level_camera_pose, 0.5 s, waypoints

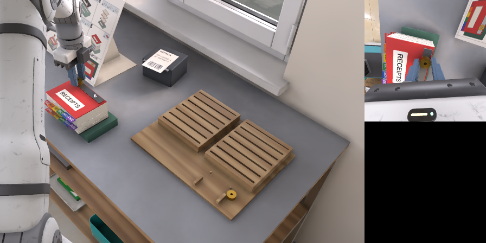R -265 709 882, 1 100 0, 44 0 90, 25. Camera 826, 4 70 71, 100 -6 0
R434677470501600500544500590025

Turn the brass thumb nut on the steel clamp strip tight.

R434677470501600501595499533040
